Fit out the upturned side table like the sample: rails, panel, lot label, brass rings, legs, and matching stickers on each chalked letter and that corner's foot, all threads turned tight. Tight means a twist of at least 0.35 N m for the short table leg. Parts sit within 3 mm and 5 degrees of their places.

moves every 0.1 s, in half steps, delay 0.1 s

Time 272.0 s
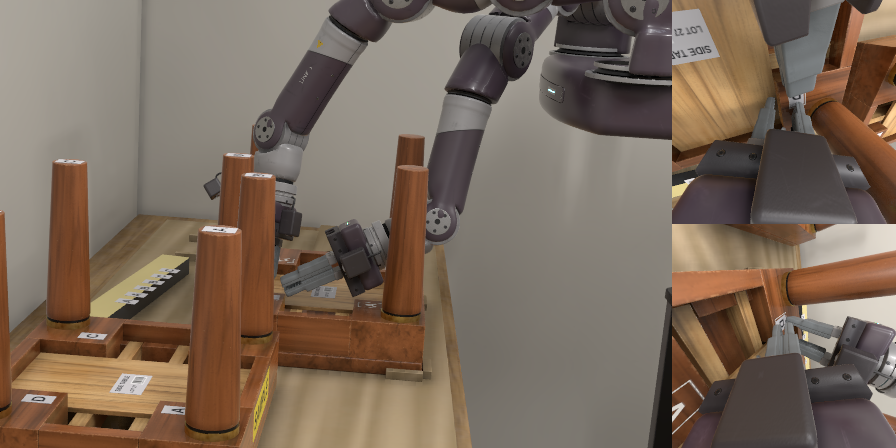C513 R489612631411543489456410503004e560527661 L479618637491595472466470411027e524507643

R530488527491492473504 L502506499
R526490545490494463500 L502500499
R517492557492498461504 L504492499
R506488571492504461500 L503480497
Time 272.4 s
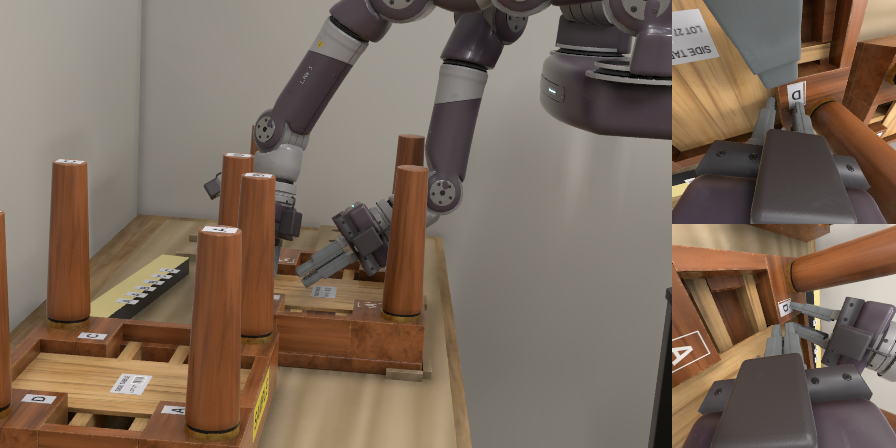C513 R494611637421559483440421506010e557514663 L479618636492596472466470411026e524508643

R501484582494510462500 L503472497
R499480596497516464500 L503478497
R495478605498520468503
R492476612498522469500 L502496501
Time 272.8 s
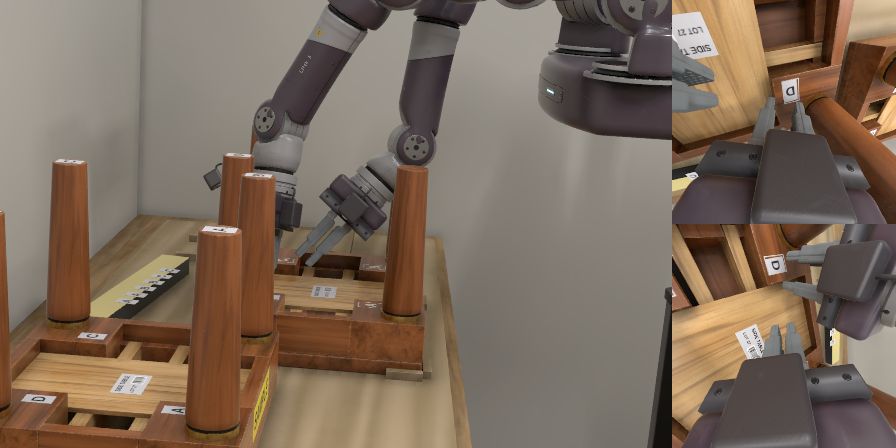C513 R494607655437577486422439514013e549499674 L479614636492596472466471411026e524503642

R495474613499524473500
R499472614498526478500
R506470614497526482503
R509468613498528484500
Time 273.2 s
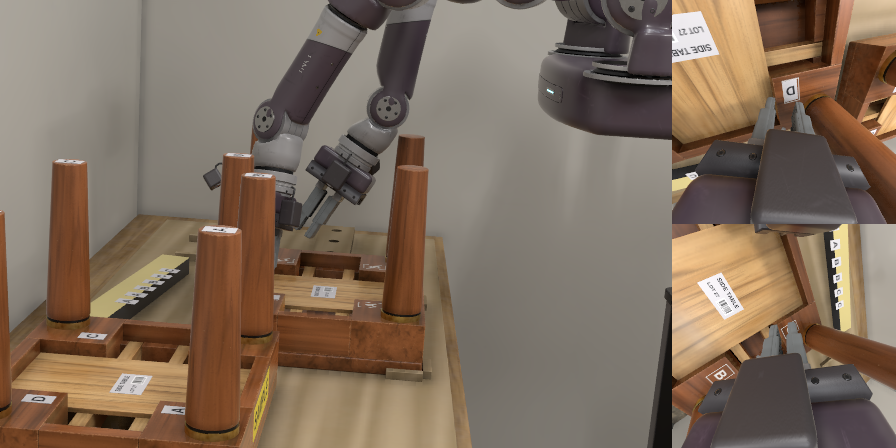C513 R492602678450586493416454529016e543488688 L478614636492596472466471411026e524503642

R515468612496528485500
R521468610496530486500
R525468611497530488500
R529470608495532489500
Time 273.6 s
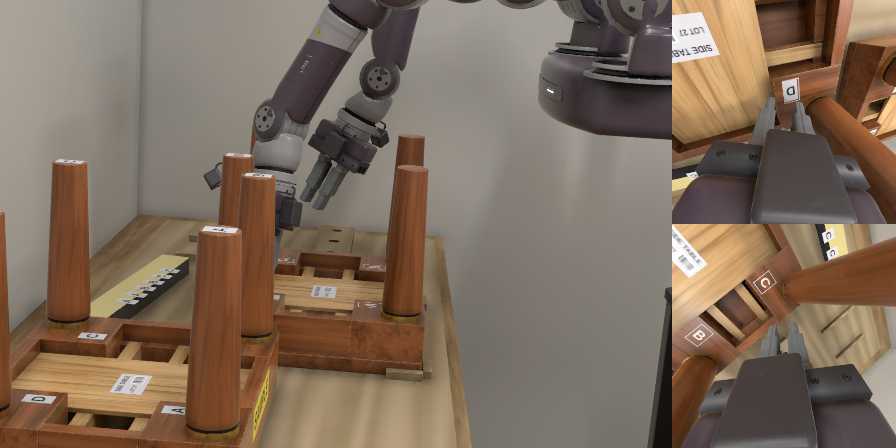C513 R496596700458591500420463547016e542479703 L479614636492596472466471411026e524503642

R533470607493532489500
R539470608493534489500
R543470607495536489500
R546472604493536489500
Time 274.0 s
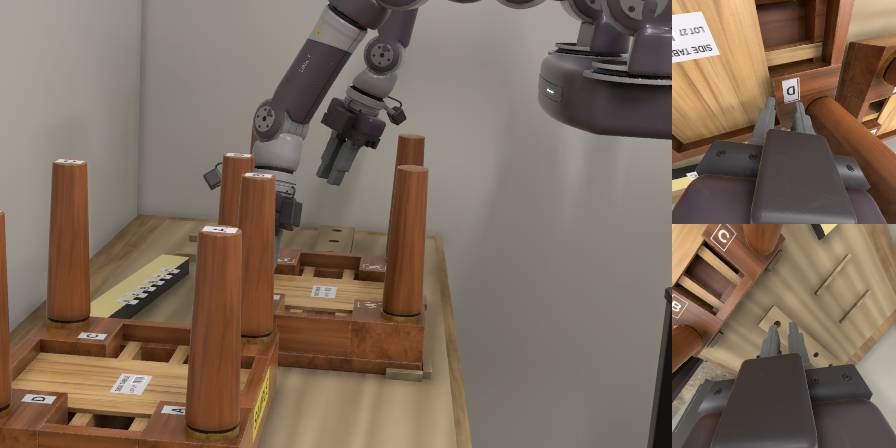C513 R502590722466594504430472566016e546471718 L479614636492596472466471411026e524503642

R548472601493536489500
R550474601493538489500
R550476596493538489500
R552478594491538490500
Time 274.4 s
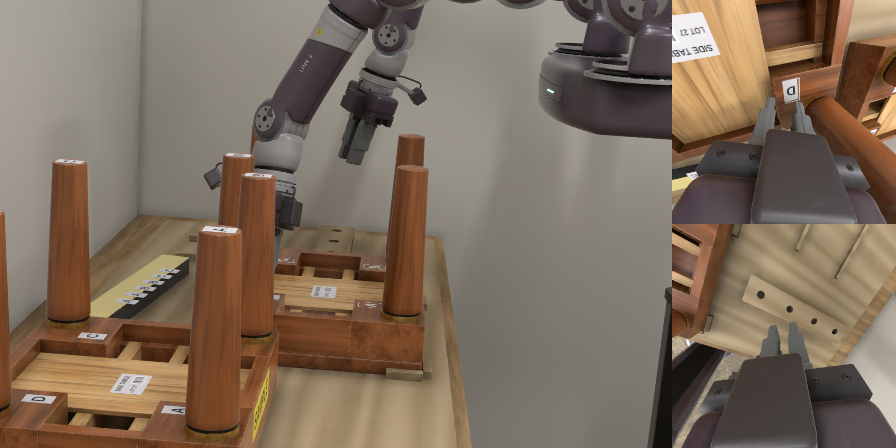C513 R511584742474596507448480583016e553466730 L479614636492596472466471411026e524503642

R553480591491538490500
R553482589493538487500
R552482588493538487500
R550480588493538487500
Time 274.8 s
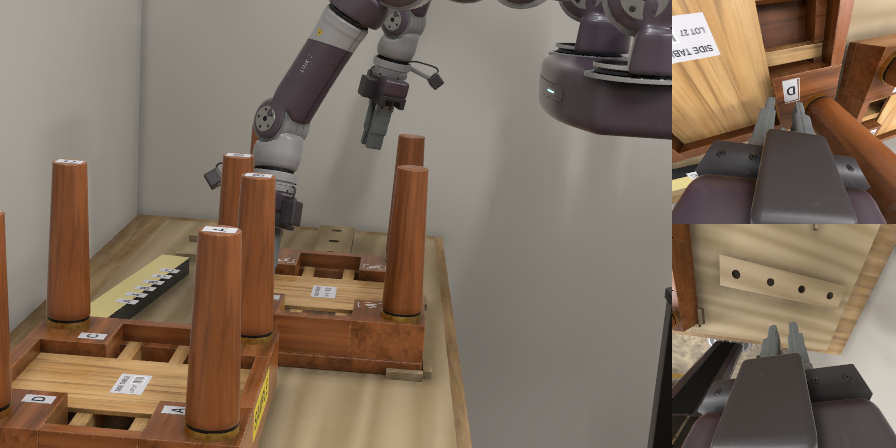C513 R521580761483598506470489595016e559462741 L479614636492596472466471411026e524503642

R550478586492538486500
R551476590492536484500
R549474590492532484500
R538476575494524487500
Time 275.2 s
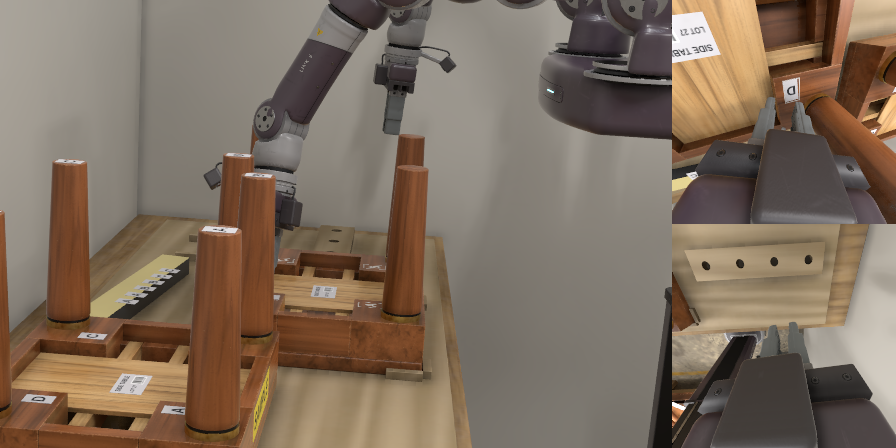C513 R531576779494600502495497600016e563460752 L479614636492596472466471411026e524503642

R527482553497516490500
R514488529500510494500
hold
hold
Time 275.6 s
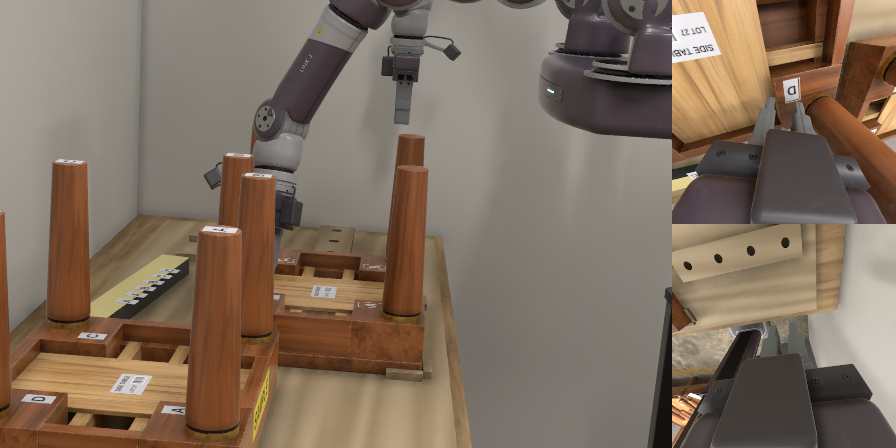C513 R535573789500600500506500600016e566461758 L479614636492596472466471411026e524503642

R501498498500500500500
hold
hold
hold
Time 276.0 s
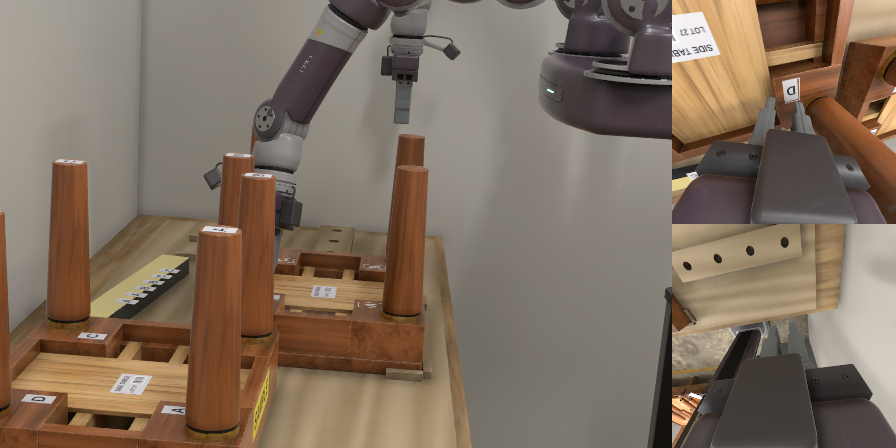C513 R535573789500600500506500600016e566461758 L479614636492596472466471411026e524503642

R503498497
R503498495 L503498495
R502498493 L502500493
R502498493
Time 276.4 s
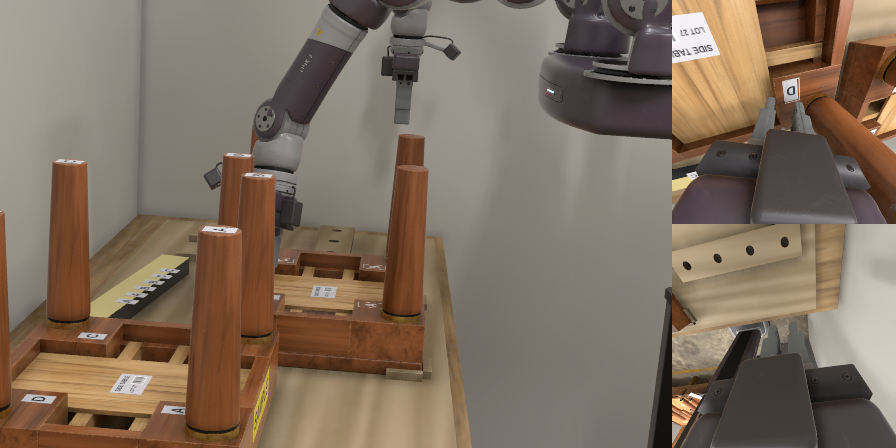C513 R535573789500600500506500600016e566461758 L479614636492596472466471411026e524503642

hold
hold
L519484532505486503497
L536470567508472506500
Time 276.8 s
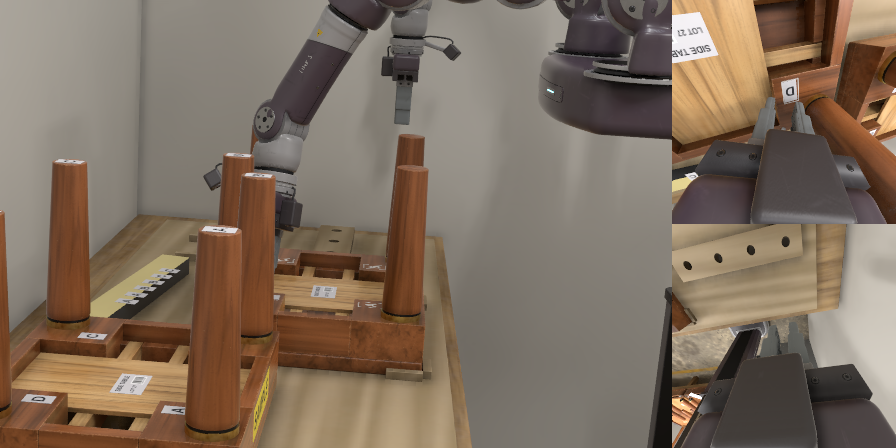C513 R536573788500600500506500600016e566461758 L479614636492596472467471410026e524503642

L547464585508464506496
L549466584508464506493
L547466585510462506500
L545466583509462504496
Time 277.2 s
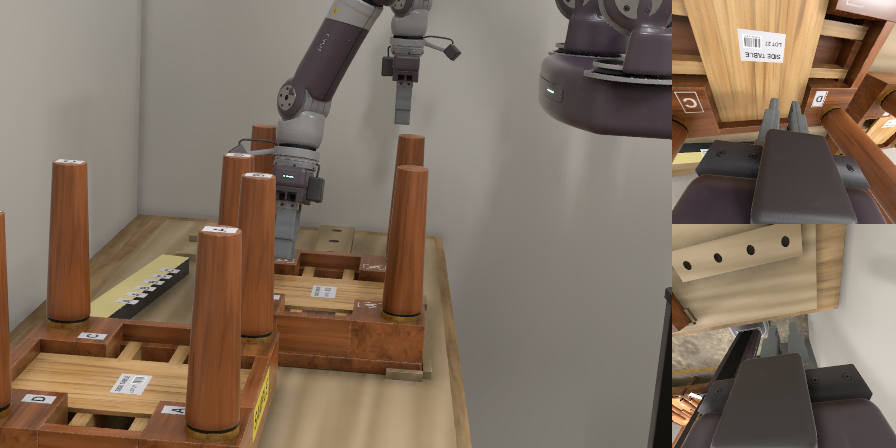C513 R536573788500600500506500600016e566461758 L488607654493597476491475404016e528495651

L545464583511464503500
L547464585511464503497
L547462585511462503500
L547462585511462503500
